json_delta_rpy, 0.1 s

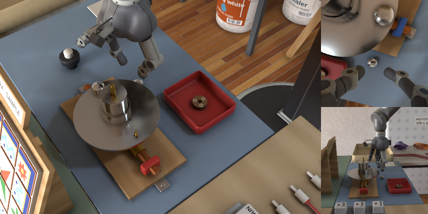R 607 -182 924, 1 0 -100, 27 -96 0, 35, tips 0 -30 176, 30 123 158, 0 28 178, -30 119 162. Camera 890 298 1515, -36 -47 -80, -80 60 0

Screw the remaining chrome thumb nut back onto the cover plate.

{"arm": {"position": {"x": -1.6, "y": 0.6, "z": -9.0}, "rotation": {"roll": 0.0, "pitch": -0.1, "yaw": -0.4}}}
